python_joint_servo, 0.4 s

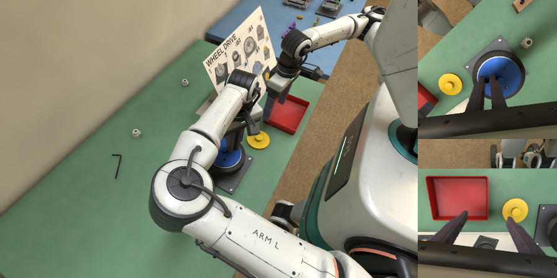R joints 85 69 -82 130 -89 94 -109, 339 -272 94, 0 0 -100, 17 98 0, 95. L joints 102 6 -99 94 -78 81 -126, 390 -44 105, -1 -1 -100, 53 85 -1, 13. Torso joints 336. Base. Camera 254 344 730, 29 -49 -82, -86 -50 0
right.servo_j([1.492, 1.208, -1.438, 2.276, -1.552, 1.632, -1.901])
right.gripper.move(0.095)
left.servo_j([1.782, 0.110, -1.726, 1.646, -1.360, 1.414, -2.196])
left.gripper.move(0.013)
torso.move(0.336)
base.move(0.000, 0.000, 0.000)

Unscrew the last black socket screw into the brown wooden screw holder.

right.servo_j([1.492, 1.213, -1.437, 2.281, -1.552, 1.632, -1.901])
left.servo_j([1.786, 0.058, -1.719, 1.628, -1.366, 1.424, -2.149])
left.gripper.move(0.011)
base.move(0.001, 0.001, 0.002)
